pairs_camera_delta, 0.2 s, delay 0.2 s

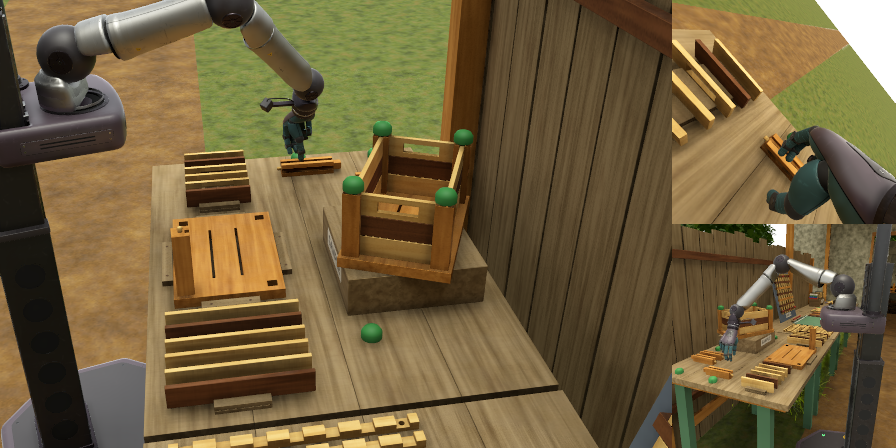R -102 -187 2057, 9 89 44, -37 -38 85, 48, tips 15 15 124, 24 79 125, 7 78 125, -10 40 66, -22 39 60. Base. Camera 977, 1 -86 -51

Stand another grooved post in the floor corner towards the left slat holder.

position x=+31 y=-18 z=+69 rotation rx=+7.7 ry=+11.8 rz=+0.7 thumb thumb_x=+0 thumb_y=+1 thumb_z=+0 middle middle_x=+0 middle_y=+1 middle_z=+0 ring ring_x=+0 ring_y=+0 ring_z=-1 little little_x=+0 little_y=+0 little_z=+0 | base forward=+0 left=+0 turn_left=+0.0
